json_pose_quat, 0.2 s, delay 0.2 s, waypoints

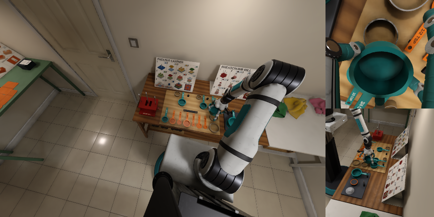R 570 -104 105, 0 1 -100, 32 95 1, 85, tips 0 -49 146, 94 -30 143, 30 42 146, -30 41 147, -94 -31 143. Base. Camera 5 206 963, 45 15 -88, 31 -95 0
{"arm": {"position": [0.570, -0.104, 0.105], "rotation": [0.002, 0.162, 0.987, 0.003], "gripper": 0.085, "thumb": [0.000, -0.049, 0.146], "index": [0.094, -0.030, 0.143], "middle": [0.030, 0.042, 0.146], "ring": [-0.030, 0.041, 0.147], "little": [-0.094, -0.031, 0.143]}, "base": [0.000, 0.000, 0.000]}

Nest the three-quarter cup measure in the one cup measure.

{"arm": {"position": [0.547, -0.195, 0.115], "rotation": [-0.001, 0.158, 0.987, 0.000], "gripper": 0.070, "thumb": [0.000, -0.044, 0.146], "middle": [0.027, 0.037, 0.146], "ring": [-0.026, 0.037, 0.145]}}
